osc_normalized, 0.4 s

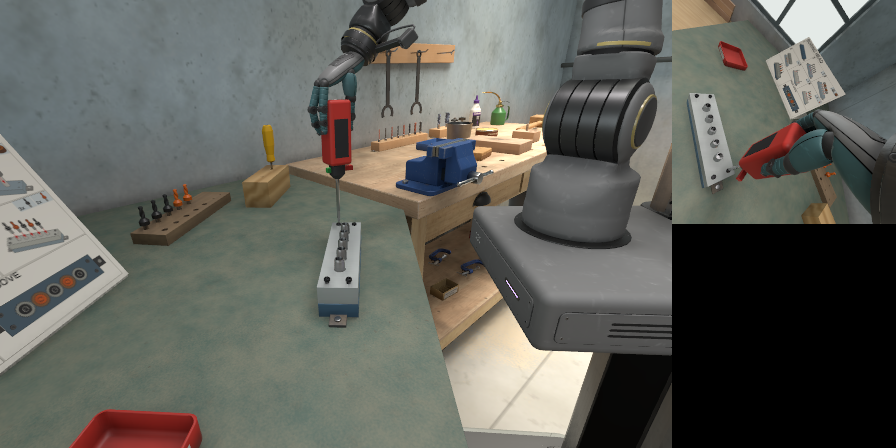R 421 -90 1096, 0 0 -100, 85 53 0, 37, tips 15 18 108, 21 67 108, 2 67 111. Base. Camera 360 509 1167, 11 -91 -39, -99 -10 -4

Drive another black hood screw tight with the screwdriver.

[-0.003, 0.009, 0.077, 0.000, 0.000, 0.000, 0.46, 0.000, 0.000, 0.000, 0.000, 0.000, 0.000, 0.000, 0.000, 0.000, 0.000, 0.000, 0.000]
